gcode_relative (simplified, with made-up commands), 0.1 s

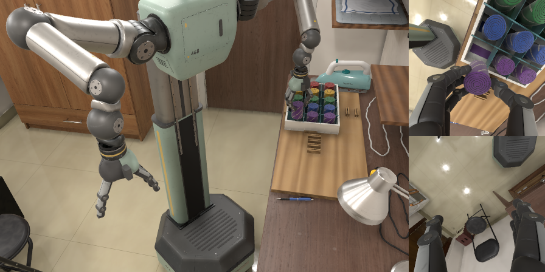R 420 -523 1188, 0 0 -100, 0 100 0, 126, tips 0 -75 145, 23 74 147, 0 74 147, -23 74 147. L 220 425 922, 1 0 -100, 56 83 0, 44, tips 0 32 145, 23 -19 146, 0 -30 146, -23 -18 147. Base. Camera 1081 -757 1880, -63 47 -61, 64 76 -7

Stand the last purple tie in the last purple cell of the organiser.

T1 G91 G1 X-0.4 Y0.1 Z0.1
T2 G91 G1 X-6.5 Y7.0 Z-4.2 A0.1 B-0.2 C0.0 S29.7
